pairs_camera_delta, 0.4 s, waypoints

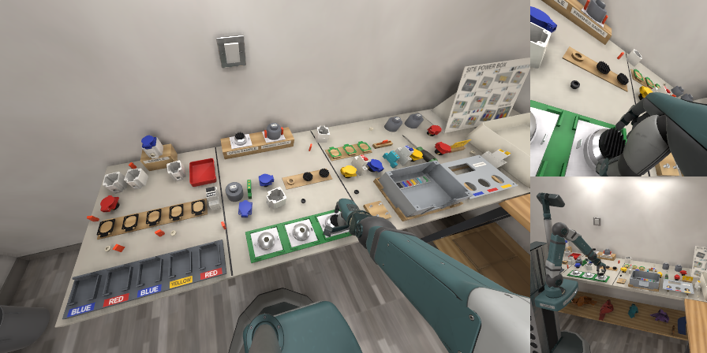R 247 148 609, 0 57 82, 23 -80 56, 34, tips 15 13 124, 15 81 126, 6 43 74. Base. Head 76 55. Camera 633, 0 -57 -82

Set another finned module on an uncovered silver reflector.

position x=-6 y=-45 z=-31 rotation rx=+0.0 ry=-0.7 rz=-1.0 grip=-1 thumb thumb_x=+0 thumb_y=+0 thumb_z=+0 index index_x=+0 index_y=+0 index_z=+0 middle middle_x=+0 middle_y=+0 middle_z=+0 | base forward=+0 left=+0 turn_left=+0.0
